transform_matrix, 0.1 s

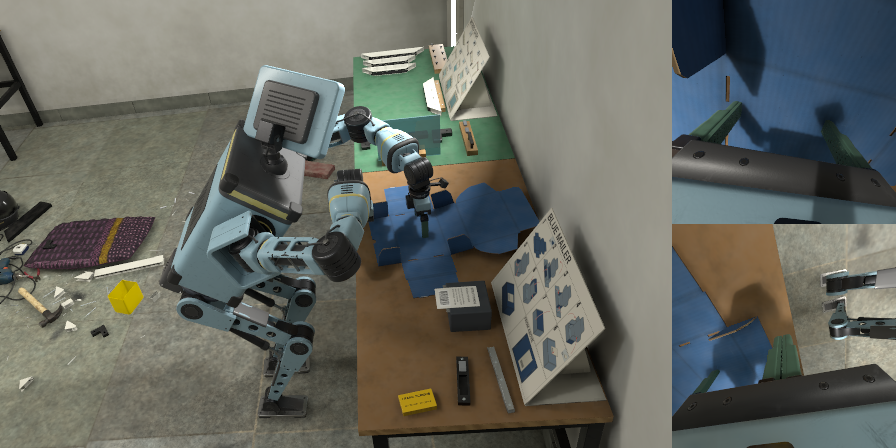R 390 -124 115, 0 1 -100, -100 1 0, 0. L 595 37 15, 0 0 -100, 11 -99 0, 110. Base. Camera 488 -1554 1326, -9 78 -63, 99 1 -12
right matrix: -0.008 -1.000 -0.002 0.390 -1.000 0.008 0.007 -0.124 -0.007 0.002 -1.000 0.115; gripper: 0.000
left matrix: 0.994 0.108 0.005 0.595 0.108 -0.994 0.000 0.037 0.005 0.001 -1.000 0.015; gripper: 0.110
base: 0.000 0.000 0.000

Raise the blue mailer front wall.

right matrix: -0.008 -1.000 -0.003 0.390 -1.000 0.008 0.007 -0.124 -0.007 0.003 -1.000 0.115; gripper: 0.005
left matrix: 0.998 0.062 0.001 0.591 0.062 -0.998 -0.009 0.037 0.000 0.010 -1.000 0.007
